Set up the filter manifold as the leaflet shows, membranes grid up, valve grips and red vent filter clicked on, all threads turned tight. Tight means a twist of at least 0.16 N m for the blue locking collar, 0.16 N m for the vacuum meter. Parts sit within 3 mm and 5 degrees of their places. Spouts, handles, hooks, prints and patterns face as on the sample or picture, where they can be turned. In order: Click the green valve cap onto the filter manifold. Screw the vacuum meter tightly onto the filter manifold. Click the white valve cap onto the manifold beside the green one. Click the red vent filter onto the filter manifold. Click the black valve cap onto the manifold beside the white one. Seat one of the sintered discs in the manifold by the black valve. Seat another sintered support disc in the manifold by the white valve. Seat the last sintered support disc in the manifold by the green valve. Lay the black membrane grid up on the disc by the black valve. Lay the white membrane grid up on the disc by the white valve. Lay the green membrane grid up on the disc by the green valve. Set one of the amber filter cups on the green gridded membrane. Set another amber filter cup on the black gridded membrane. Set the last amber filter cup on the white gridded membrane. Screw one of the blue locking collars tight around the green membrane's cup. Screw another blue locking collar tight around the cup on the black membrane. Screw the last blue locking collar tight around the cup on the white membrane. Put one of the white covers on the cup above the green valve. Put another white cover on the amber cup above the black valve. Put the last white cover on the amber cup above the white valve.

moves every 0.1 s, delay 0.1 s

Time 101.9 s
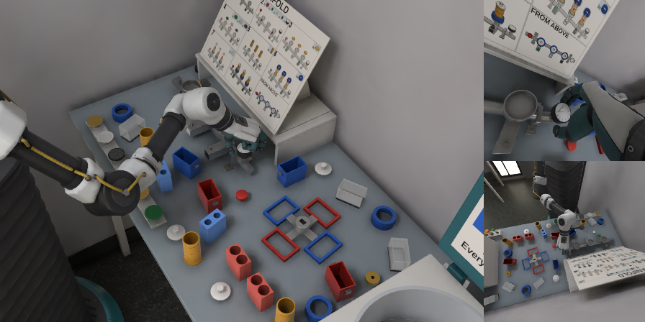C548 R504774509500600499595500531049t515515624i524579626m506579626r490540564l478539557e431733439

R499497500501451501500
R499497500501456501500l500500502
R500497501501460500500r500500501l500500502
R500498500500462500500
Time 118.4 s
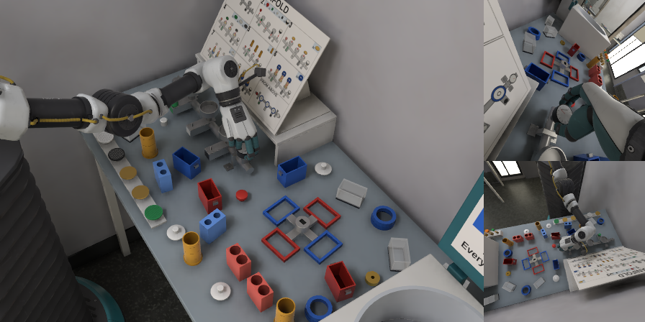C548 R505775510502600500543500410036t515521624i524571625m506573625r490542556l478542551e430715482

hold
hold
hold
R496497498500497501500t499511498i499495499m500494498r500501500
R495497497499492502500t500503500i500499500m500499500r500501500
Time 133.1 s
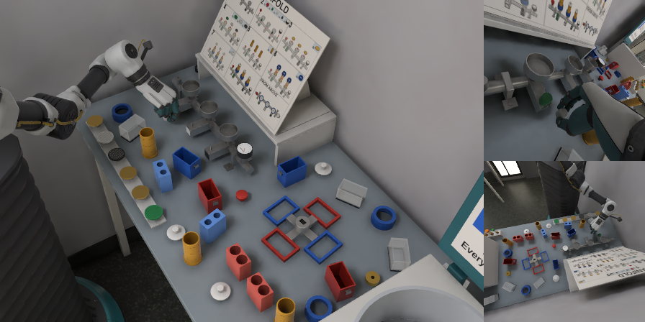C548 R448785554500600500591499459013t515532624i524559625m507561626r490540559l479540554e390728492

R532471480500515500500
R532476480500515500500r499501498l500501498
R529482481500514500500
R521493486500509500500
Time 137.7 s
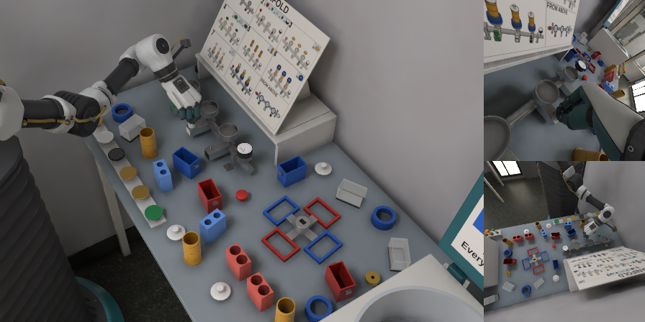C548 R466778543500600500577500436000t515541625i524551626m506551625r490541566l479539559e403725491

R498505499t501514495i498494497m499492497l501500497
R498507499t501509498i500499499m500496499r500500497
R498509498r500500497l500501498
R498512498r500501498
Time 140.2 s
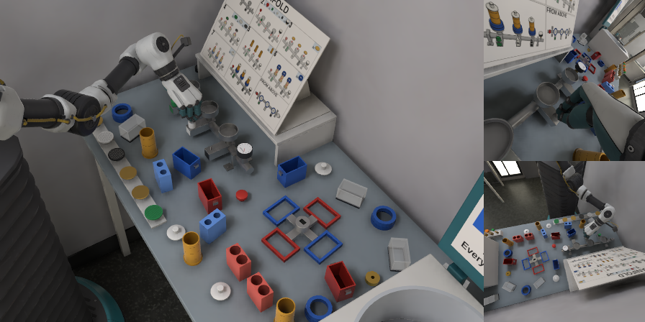C548 R466776544501600501577500436000t515542625i524549625m507550625r490540564l479539558e403725492

Rt501506498i499498499m499498499r500500498
R499496500t500498500i500504501m500504500r500500499
R499493499t500484501i501516502m500517501r500500502l500500501
R501487493500499500500t500476500i501521501m500521500r500500502l500500502
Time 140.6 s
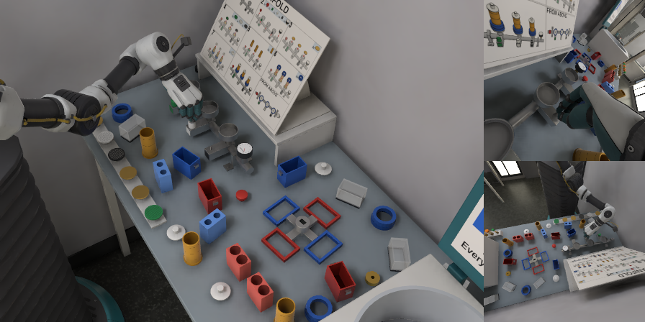C548 R467776544501600501577500436000t515542625i524553626m506553625r490541562l478540556e403724492

R502484483500497500500t500478500i500521500m500521500r500500502
R505486467500494500500t500487499i499513498r500500502l500500502
R508491454499491500500i499506499
R510496446499489500500
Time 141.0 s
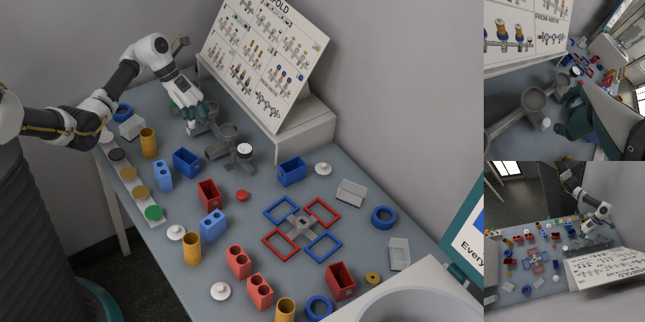C548 R468771535501600501580500441042t515518625i524575625m507576626r490541565l478540559e404731485

R513499445500488500500r500499501l501499501
R517500446500488500500
R522500448499488500500
R528500453499488500500
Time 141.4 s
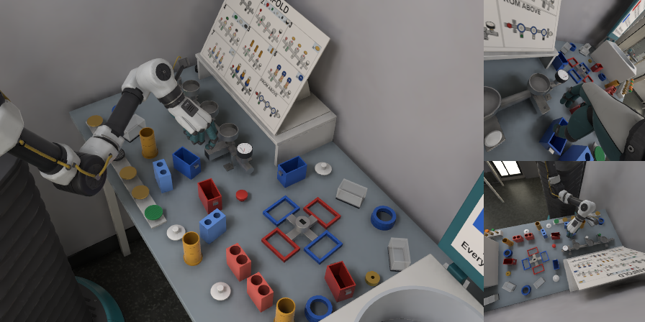C548 R475771513501600501589500455044t515517624i524576626m507577626r490540566l479539560e408742460

R534500456499488500500
R538501459500488500500
R540504463500488501500
R538510467500489500500
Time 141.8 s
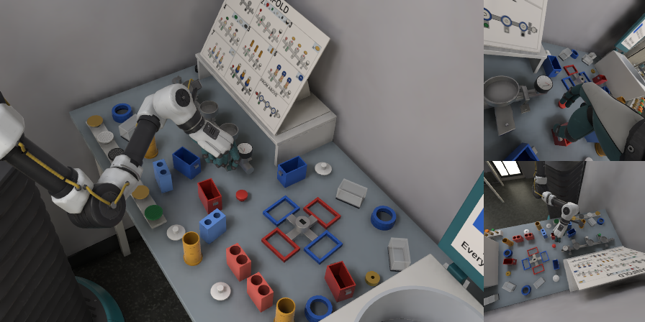C548 R490773494500600500596500472044t515517624i524576626m507577626r490540566l479539560e423739435

R532517473500491500500
R520522482500494500500
R509520492
R502514498
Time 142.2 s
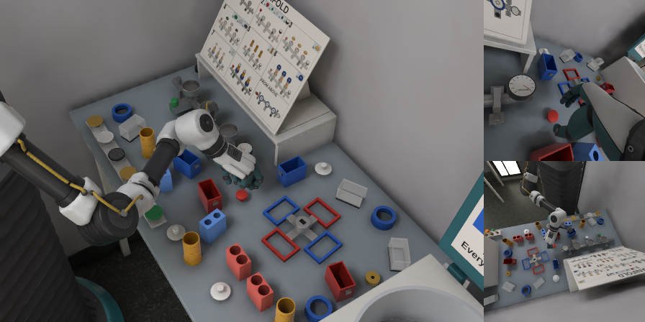C548 R501780484499600500599501483044t515517624i524576626m507577626r490540566l479539560e433730420

R500507500
R499503500
hold
R499499501
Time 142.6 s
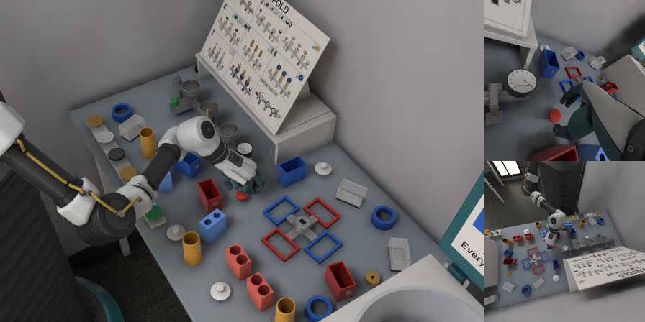C548 R502784484500600500599500483044t515517624i524576626m507577626r490540566l479539560e431731420

hold
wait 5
R499499501
hold
hold
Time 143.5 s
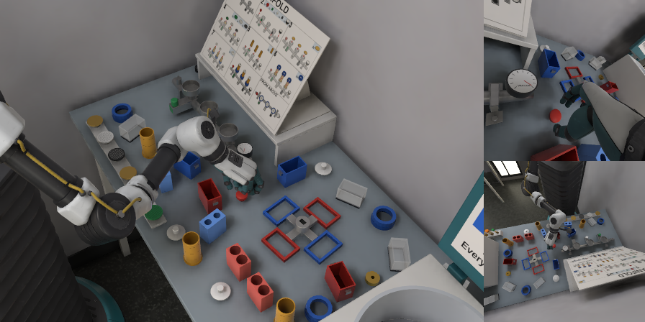C548 R502784484500600500599500483044t515517624i524576626m507577626r490540566l479539560e431732421

hold
R499503500
R499509501500501499500
R499512501
R499512501
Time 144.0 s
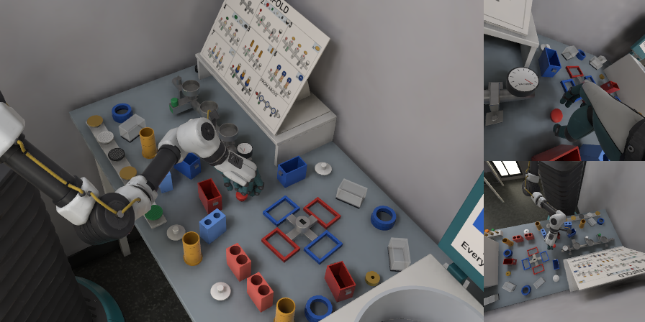C548 R502786484500600500598500483044t515517624i524576626m507577626r490540566l479539560e430733422

R499511500
R499509500
R499504500
hold
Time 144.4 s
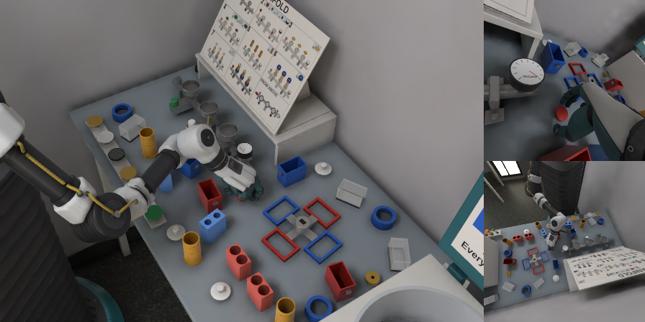C548 R502791485500600500598500482044t515517624i524576626m507577626r490540566l479539560e428735424

hold
hold
Rt500505500i500495500m500494500
hold
Rt500505500i500494500m500494500
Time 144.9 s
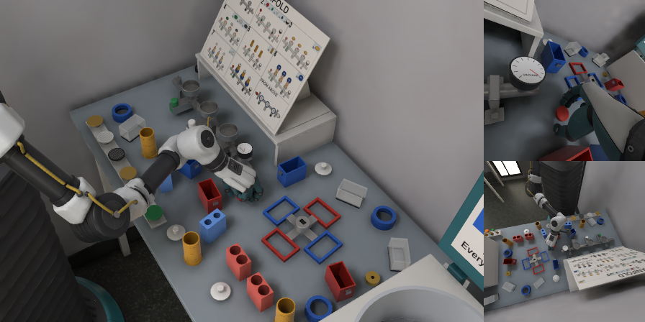C548 R502792485500600500598500482039t515519624i524574626m507574626r490540566l479539560e427735424

Rt500504500i500494500m500494500
Rt500504500i500494500m500494500
Rt500504500i500494500m500494500
Rt500499500i500494500m500494500
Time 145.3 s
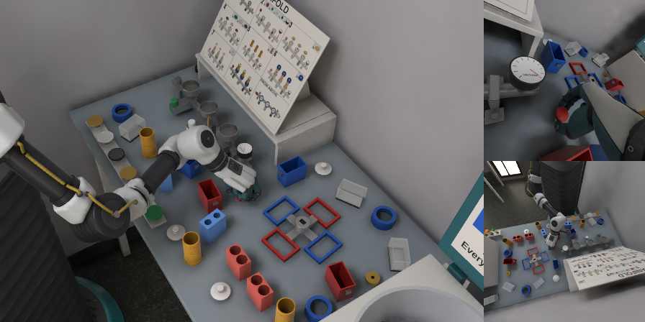C548 R502792485500600500598500482028t515524625i524567626m507567626r490540566l479539560e427735424

Rt500503499i500498499m500498499
Rt501510498i499497499m499497498r500501498l500500498
Rt501517496i499496498m499496497r500500497
R499497500t501517496i499494498m499494497r500500497l501500497
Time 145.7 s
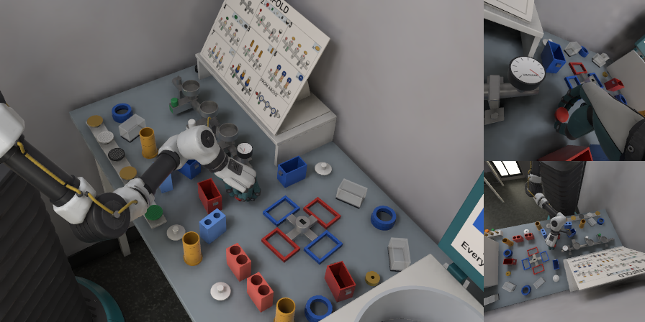C548 R502792485500600500598500482026t515524624i524565625m506565625r490540565l479539559e427735424

R499494500i499493498m500493497r500500497l501501497
R499487501i499492498r500500497
R498479502m500493498r500500497l501500498
R496470505500497500500r500500497l500500498
